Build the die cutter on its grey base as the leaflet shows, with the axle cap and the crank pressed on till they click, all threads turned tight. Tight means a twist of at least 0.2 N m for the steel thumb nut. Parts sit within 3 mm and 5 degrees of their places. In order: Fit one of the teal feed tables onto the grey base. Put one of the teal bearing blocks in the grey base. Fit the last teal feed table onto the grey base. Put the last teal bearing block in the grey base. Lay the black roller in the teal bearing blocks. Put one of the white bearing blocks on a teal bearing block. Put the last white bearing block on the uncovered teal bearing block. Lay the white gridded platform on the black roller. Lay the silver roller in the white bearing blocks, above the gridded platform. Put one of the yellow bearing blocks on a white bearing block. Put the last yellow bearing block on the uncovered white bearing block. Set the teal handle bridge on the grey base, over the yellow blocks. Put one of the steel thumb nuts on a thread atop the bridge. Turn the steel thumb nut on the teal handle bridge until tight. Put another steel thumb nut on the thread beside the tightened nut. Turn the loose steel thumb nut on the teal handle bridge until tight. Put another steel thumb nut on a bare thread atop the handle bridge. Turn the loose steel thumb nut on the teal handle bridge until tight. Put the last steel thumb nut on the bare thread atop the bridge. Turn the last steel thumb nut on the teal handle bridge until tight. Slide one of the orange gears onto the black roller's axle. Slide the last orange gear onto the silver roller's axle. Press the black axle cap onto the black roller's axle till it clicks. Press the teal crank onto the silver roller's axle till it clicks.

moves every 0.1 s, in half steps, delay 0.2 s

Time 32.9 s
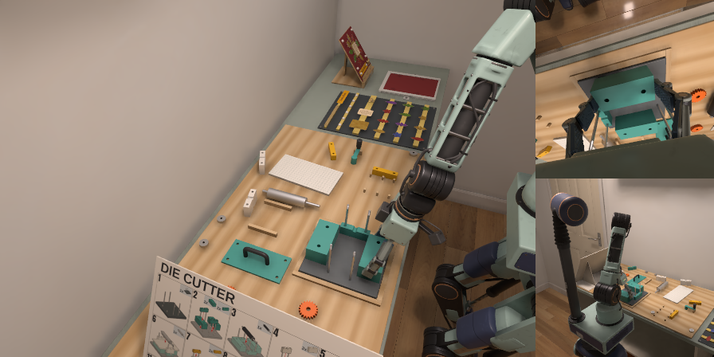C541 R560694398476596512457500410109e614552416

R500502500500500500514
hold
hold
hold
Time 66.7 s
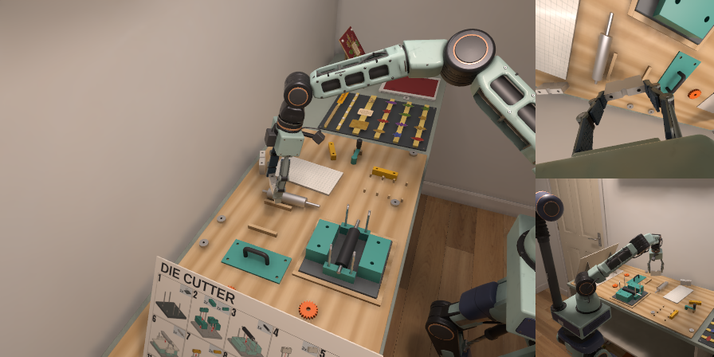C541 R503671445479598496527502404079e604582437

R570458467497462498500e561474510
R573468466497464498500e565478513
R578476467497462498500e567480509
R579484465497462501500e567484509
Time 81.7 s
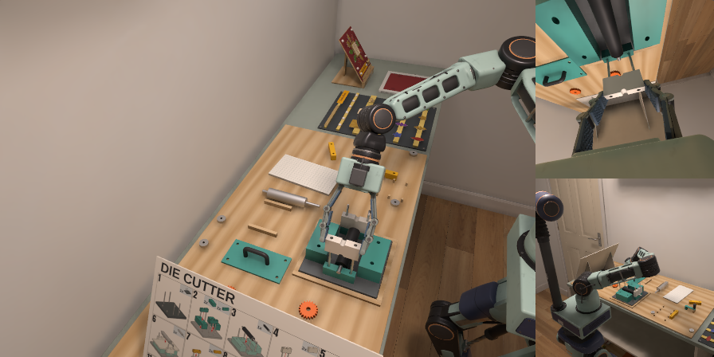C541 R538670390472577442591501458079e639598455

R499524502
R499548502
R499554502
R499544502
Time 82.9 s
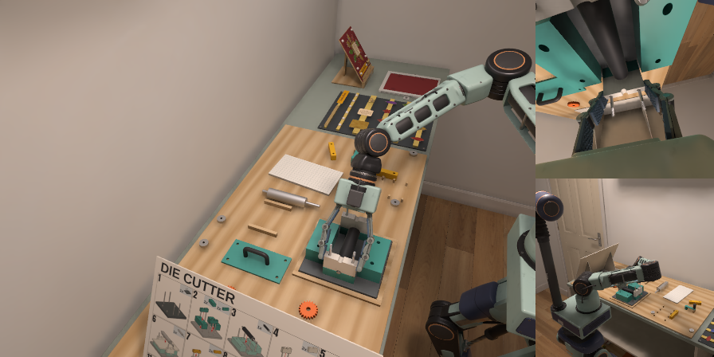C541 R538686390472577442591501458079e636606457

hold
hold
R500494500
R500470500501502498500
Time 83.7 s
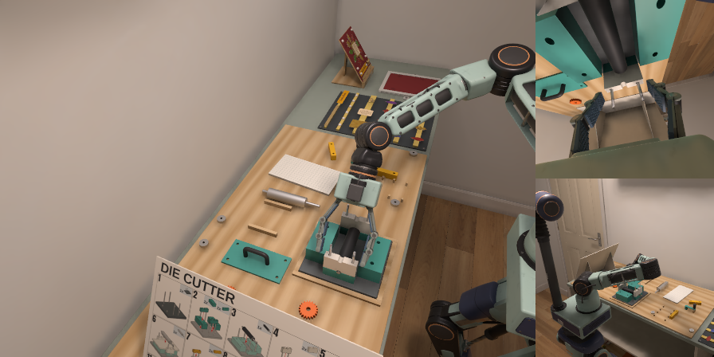C541 R538678391473578444589498455093e637598455

R497488568504528477540
R499496573504528477540e495474488
R500500574504528477540e494478490
R499502573506530478535e489476487
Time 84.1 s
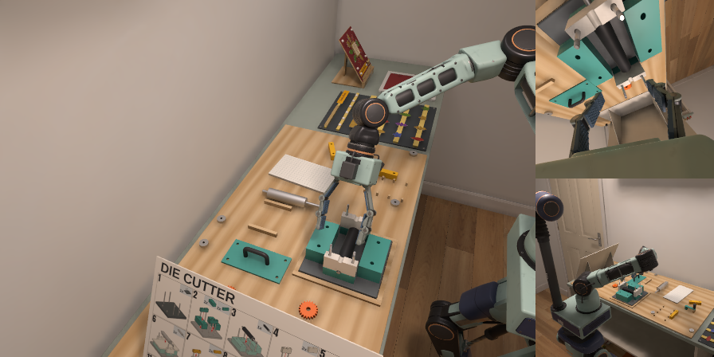C541 R538673404476584452577485437098e637589451

R499502573508530479500
R499500573508530479500
R499500573508530482500
R499502573508530482500
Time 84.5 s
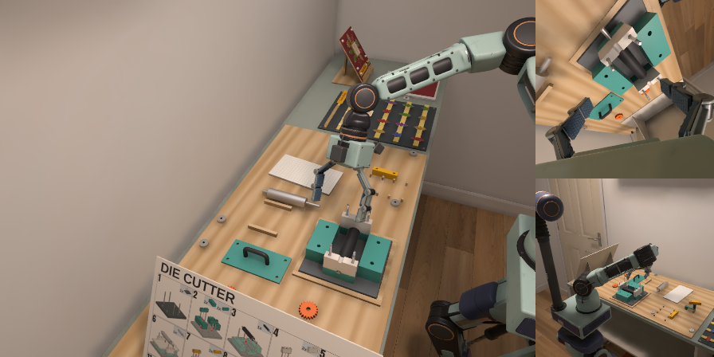C541 R538673421481589460557477421138e634584448

R500506574508532482500
R499518569508532482500
R500530563509532484500e476502497
R497536563511532486500e475506499
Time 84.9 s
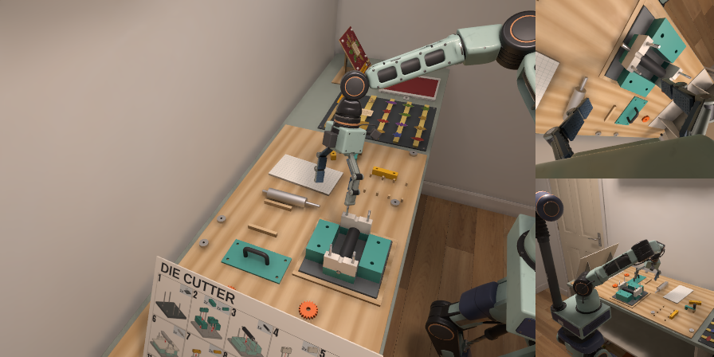C541 R538674437485594468533475409138e630581446

R498534566511532486500e473508498
R498532566511534486500e470506496
R498532566510534487500
R500532567512532488500
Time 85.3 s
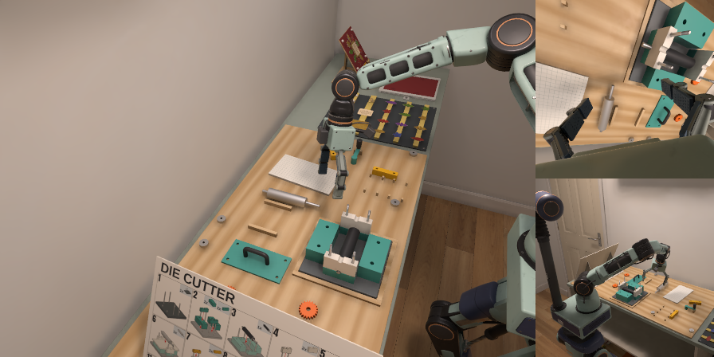C541 R537681451490597478507479403138e624583446

R500532567513532489500
R498530566512534491500
R498530566512534491500
R499532569512534491500
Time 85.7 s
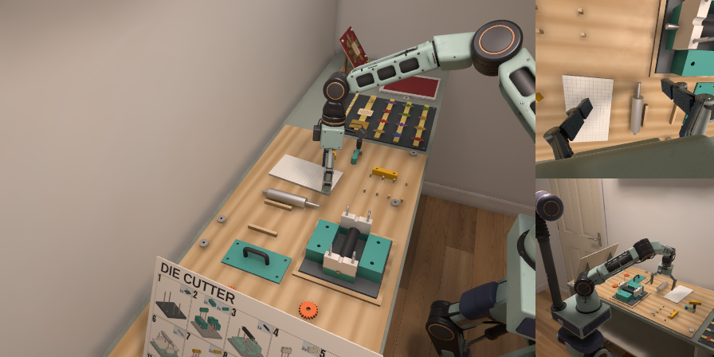C541 R537688466494599488480487403138e617586445

R498532566514534492500
R499528557512530495500e478524501
R499522546511522497500e485522503
R501512526506512497500
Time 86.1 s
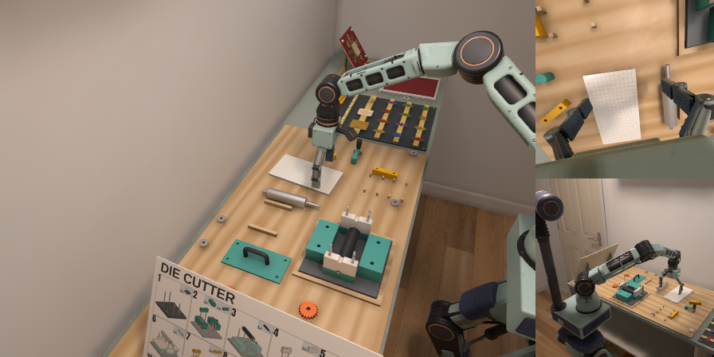C541 R537695480499600497455497411138e610592445

R498502508503504499500
R500500500
hold
R500502500
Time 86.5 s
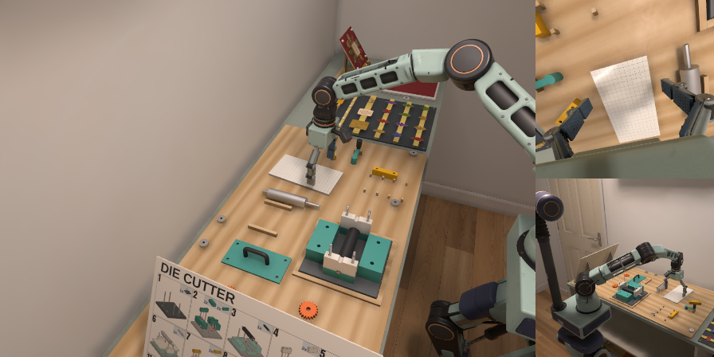C541 R537697485500600501448500414138e608594446

R500516500
R501532498
R501534498
R500526500502500501500
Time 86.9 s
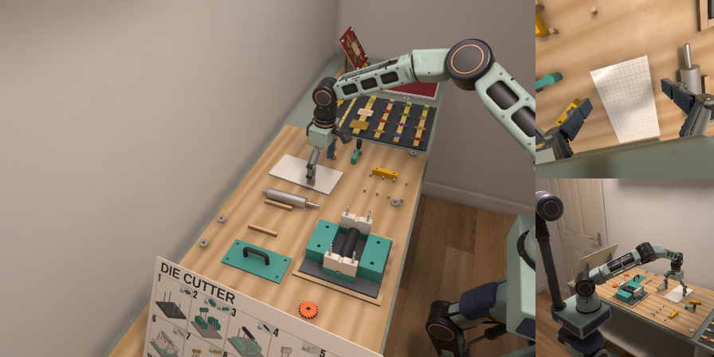C541 R537699485500600501448501414138e608595446

R499516502
R500510500
hold
hold
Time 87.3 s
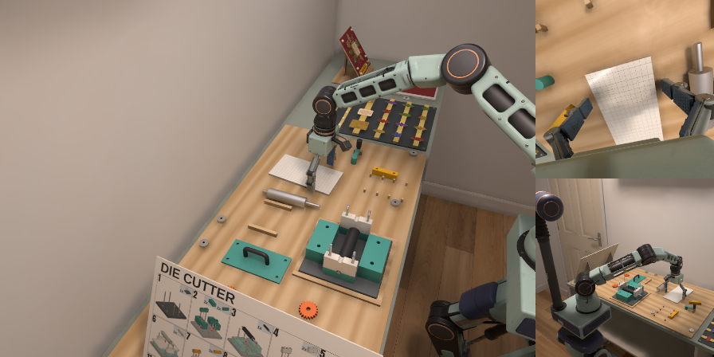C541 R537705485500600501448501414138e607597446

R502500501500500500460
R502500501500500500460
R500500500500500500460
R500500500500500500460
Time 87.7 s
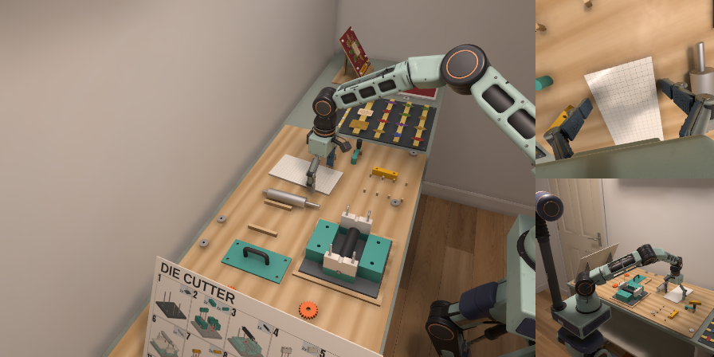C541 R537705485500600501448501414131e607597446

R500500500500500500460
R500500500500500500490
R500500500500500500490
R500500500500500500490
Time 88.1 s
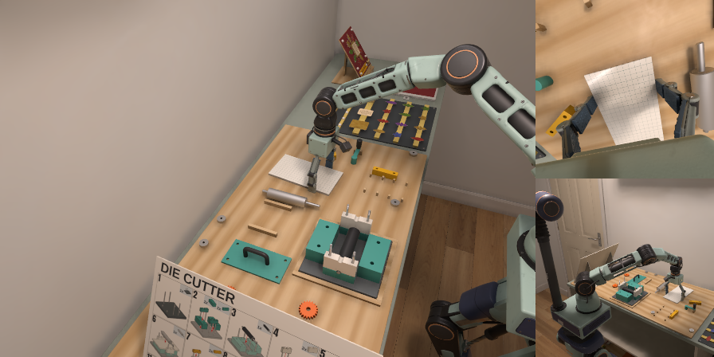C541 R537705485499600501448501414119e607597446

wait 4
R502474492
R505444480500498500500
R509420461
R513414447500498500500e532430477
R515410439500496500500
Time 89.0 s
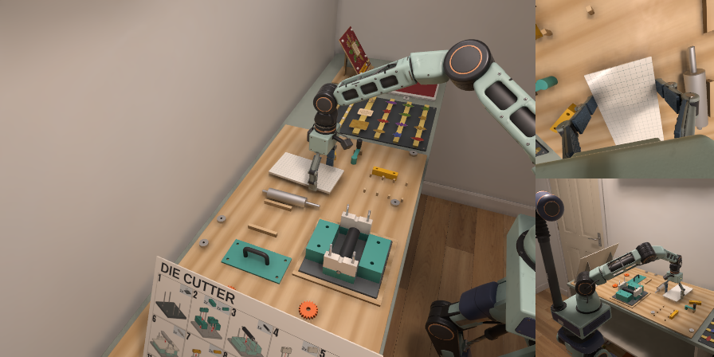C541 R538697482500600501449501414119e610588444

R517412436
R517420431498498499500
R517426424498498499500
R519438416497496501500
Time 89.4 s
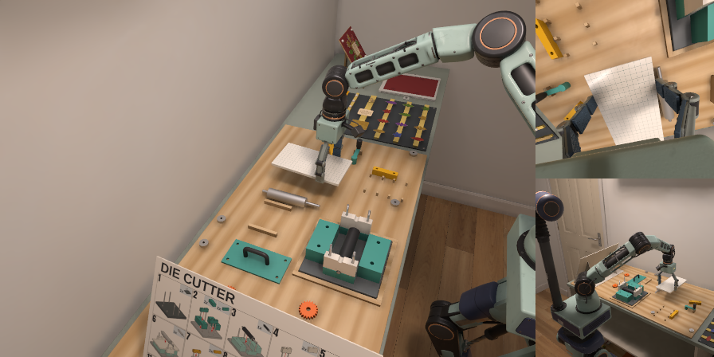C541 R541679469499600502451501413119e617572436

R523452409e531444456
R523470402498498499500e526452455
R524484396
R524492396498496499500
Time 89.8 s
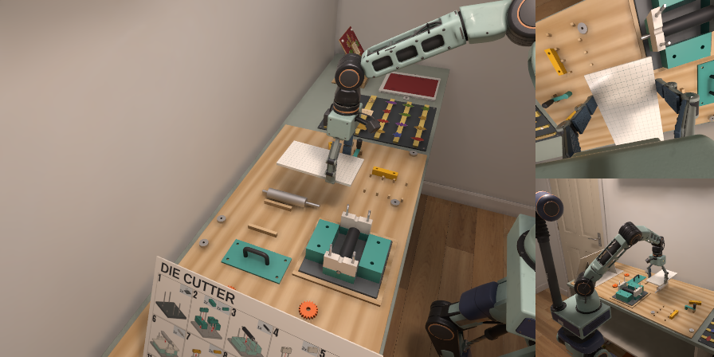C541 R546667450499600501453501412119e624559425

R526496397
R527498400499498502500
R526500397499498502500e513468450
R526506397498496499500e508476456
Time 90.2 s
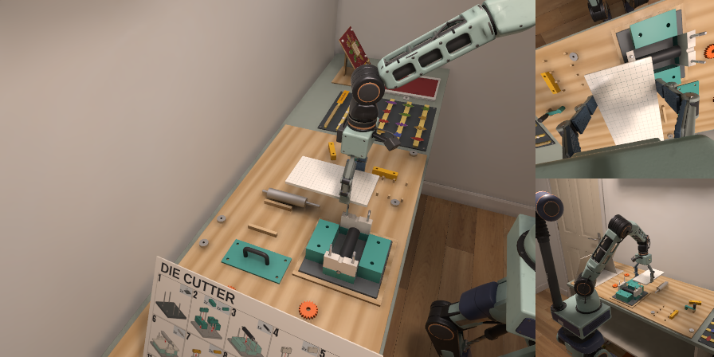C541 R551666427500600501454501411119e627550413

R525516403e500482461
R519538421500498500500e486494480
R515558439e472506500
R508560467497498501500
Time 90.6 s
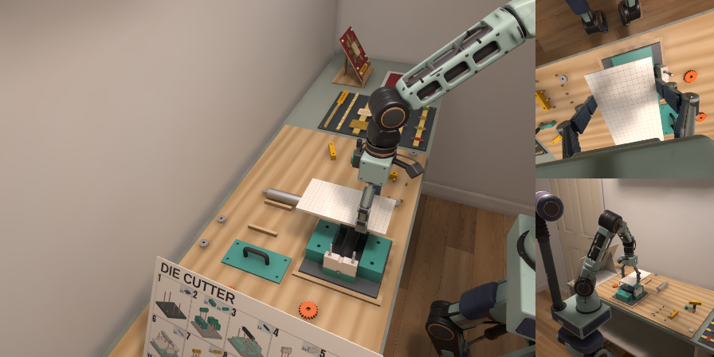C541 R556668406500600501456501410119e626546405

R502548489
R501532498
R500516500
hold
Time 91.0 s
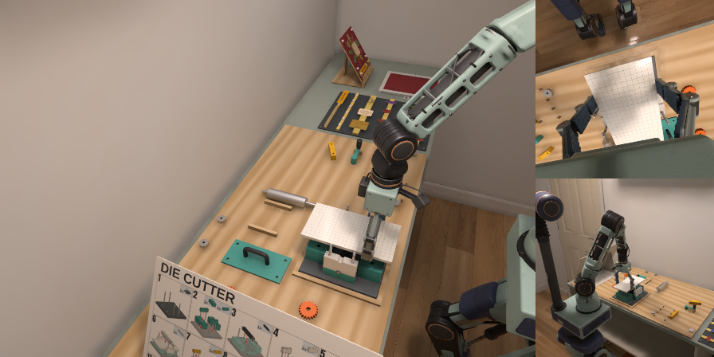C541 R558681399500600500457500410119e620550409

hold
hold
R499502502501500503500
R499504502502500504500
R499506502
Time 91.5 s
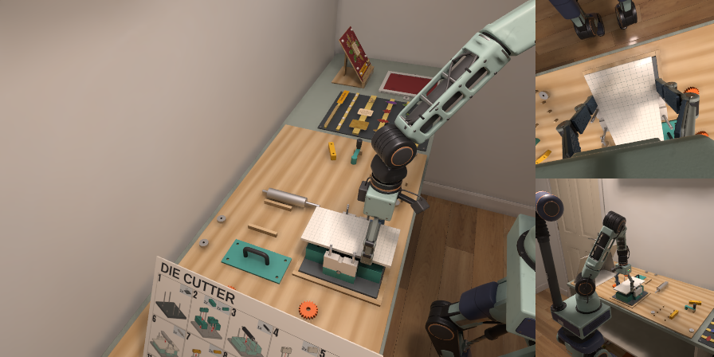C541 R558682399500600500457500410119e620550409

R500506500
R500508500
R500510500
R500516500
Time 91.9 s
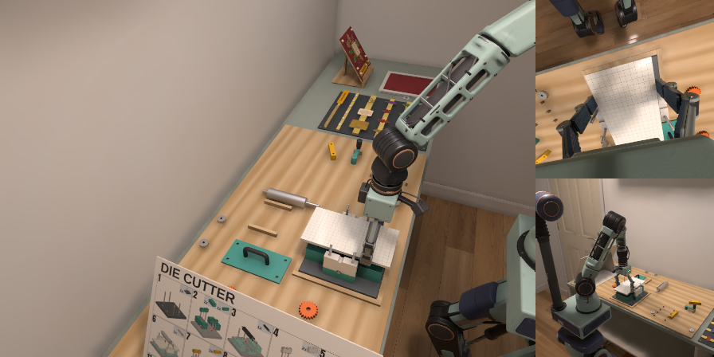C541 R558684400499600501457500410119e618550409

R500522500
R500524500
R500522500
R500514500
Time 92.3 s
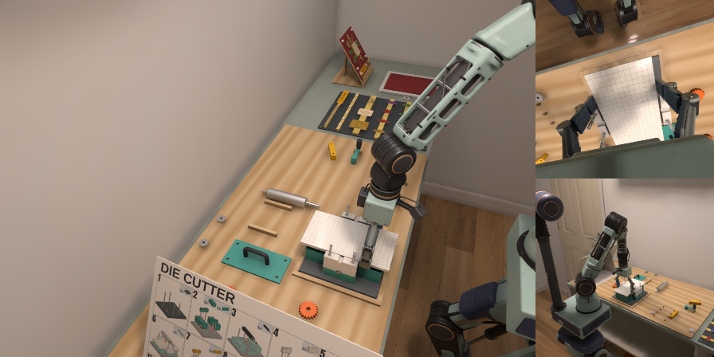C541 R558688400499600501457500410119e615552411

hold
hold
R502502501500500500514
hold
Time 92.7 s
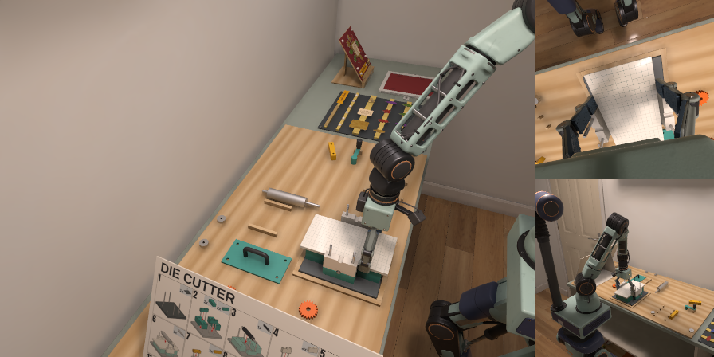C541 R558690400499600501457500410119e614553411

R500502500
hold
R500484500
R500452500
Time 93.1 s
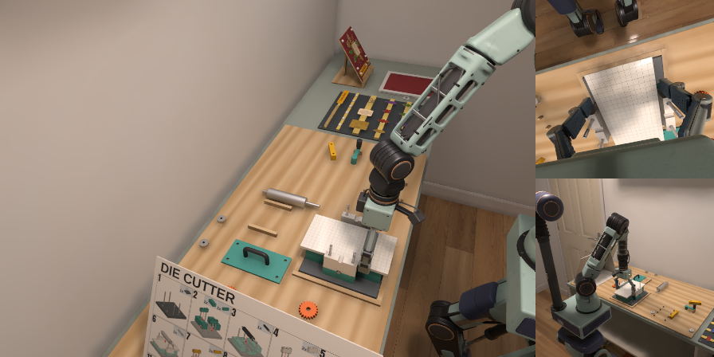C541 R558691400499600501457500410134e614553411

R504424505e557468473
R511406516e572462464
R521412536500504500500e573464459
R531434558500508500500e562474465
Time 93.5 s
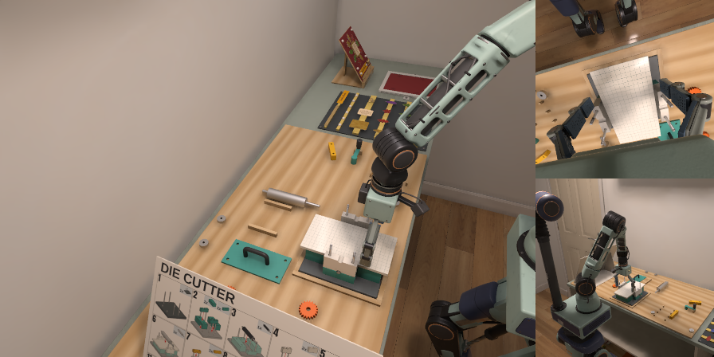C541 R558679401498600501457500410134e625547405

R533460566498516499505e545484478
R530482559498528499500e525492489
R519496551499536497500
R507504548501538498500
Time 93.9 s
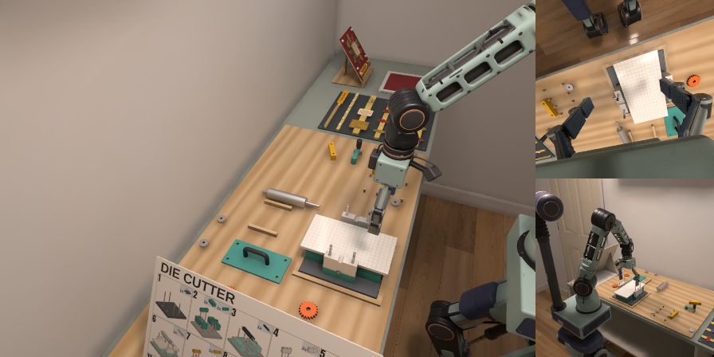C541 R565666412498600501449500414138e635543399

R497508549500540500500
R487510546500540500500
R477512542500538500500
R469516537502538501500
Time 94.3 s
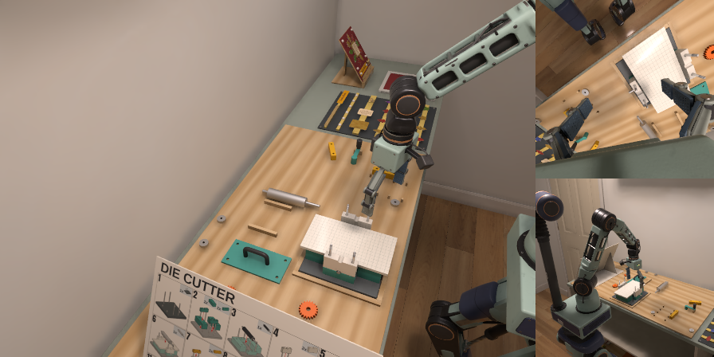C541 R566667423499600501426499433138e633544404

R466516531502538501500
R462516529500538500500
R459516527500538500500e467526532
R460518525502536501500
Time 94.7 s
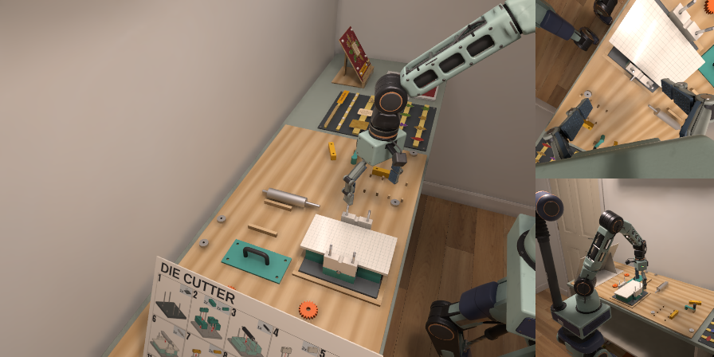C541 R559670431499600501410500457138e627549411

R460516525502536501500
R458516524502538501500
R458518524500538500500
R458516524500538500500
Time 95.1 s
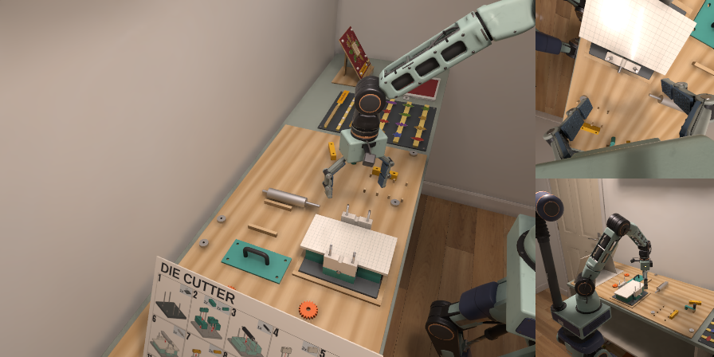C541 R550674436500600501401500484138e619554416

R458516524501538503500
R459516522501538503500
R461516523502536501500
R460516525502536501500e466530515
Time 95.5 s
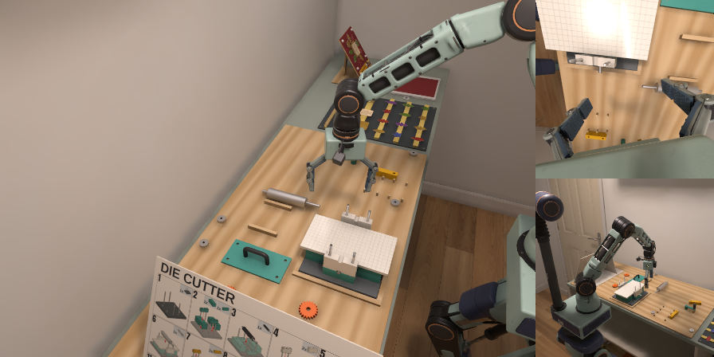C541 R541678442500600501401500514138e610560419

R449522531500532500500
R432528541500522500500
R419534547502510501500
R412536550
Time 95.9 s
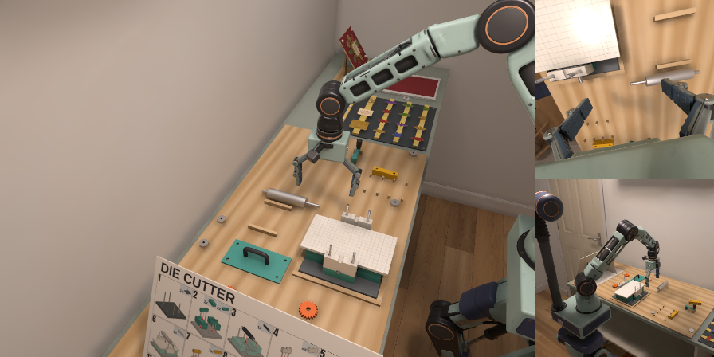C541 R531682448500600501408500539138e600570423

R415534550501500503500
R426530542
R450520529
R478508513
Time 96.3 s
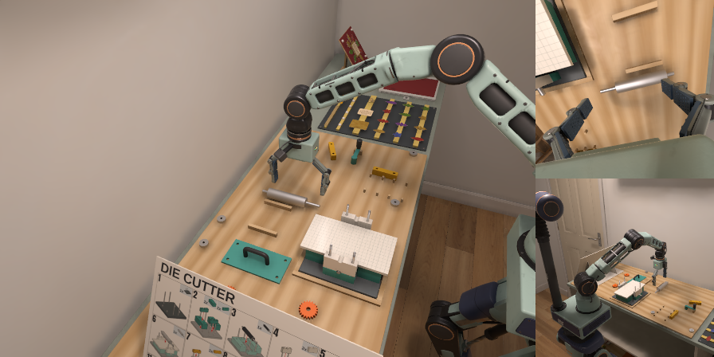C541 R513690459500600500409500541138e586589427

hold
hold
hold
R500518500
